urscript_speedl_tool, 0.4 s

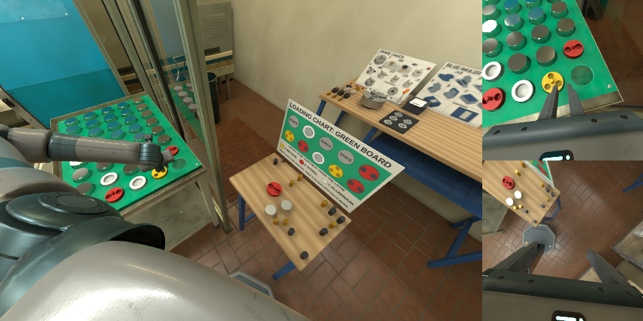R 444 278 24, 0 100 0, 91 0 -42, 128. L -383 648 506, -26 85 46, 87 0 49, 22. Base. Head 25 50. Camera 763, 0 77 64, 100 0 0

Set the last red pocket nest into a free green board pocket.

speedl(in_tool([0.001, 0.001, 0.000, 0.00, 0.00, 0.00]), a=5) # right
rq_move(0) # right
speedl(in_tool([-0.150, 0.163, -0.090, -0.20, -0.12, 0.32]), a=5) # left
rq_move(196) # left
set_base([0.000, 0.000, 0.000])
set_head([0.00, 0.00])
